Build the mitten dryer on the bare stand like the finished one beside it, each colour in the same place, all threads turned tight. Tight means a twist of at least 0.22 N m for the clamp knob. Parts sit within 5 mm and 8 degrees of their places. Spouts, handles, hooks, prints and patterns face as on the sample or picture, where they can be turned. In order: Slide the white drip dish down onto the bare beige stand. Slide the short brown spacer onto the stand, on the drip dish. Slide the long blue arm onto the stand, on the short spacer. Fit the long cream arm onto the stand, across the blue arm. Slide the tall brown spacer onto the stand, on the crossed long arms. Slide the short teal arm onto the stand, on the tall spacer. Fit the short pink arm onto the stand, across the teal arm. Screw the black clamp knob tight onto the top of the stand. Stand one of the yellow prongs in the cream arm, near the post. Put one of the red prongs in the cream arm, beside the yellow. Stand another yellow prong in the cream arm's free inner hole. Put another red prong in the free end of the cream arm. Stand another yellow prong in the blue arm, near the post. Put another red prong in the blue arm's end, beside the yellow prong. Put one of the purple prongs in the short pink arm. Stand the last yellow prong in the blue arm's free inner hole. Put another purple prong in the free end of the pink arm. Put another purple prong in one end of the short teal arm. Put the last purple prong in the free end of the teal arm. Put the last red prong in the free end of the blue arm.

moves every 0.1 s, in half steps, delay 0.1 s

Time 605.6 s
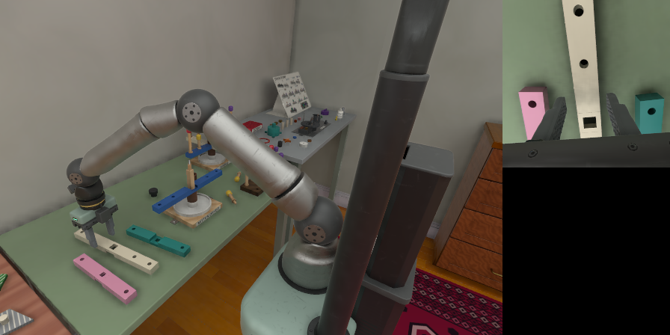C527 R393643406500600500544500590049e470539403

R500526500
hold
hold
hold
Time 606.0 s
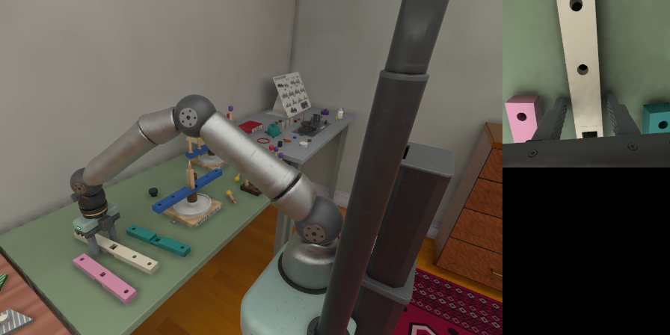C527 R393648406500600500544500590049e469541404

R500500500500500500460
R500500500500500500460
R500500500500500500468
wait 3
R502470506
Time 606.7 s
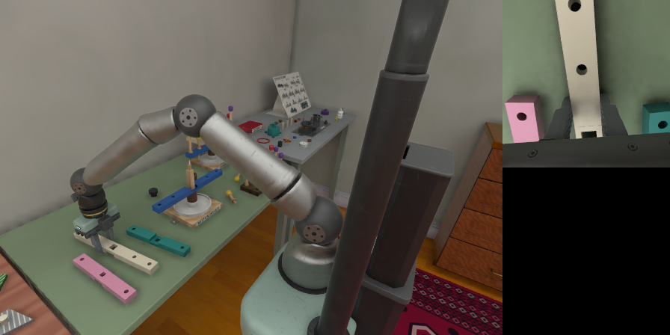C527 R393648406500600500544500590031e469541404

R507440512500502500500
R523426528
R534426545500502500500
R542426556500504500500
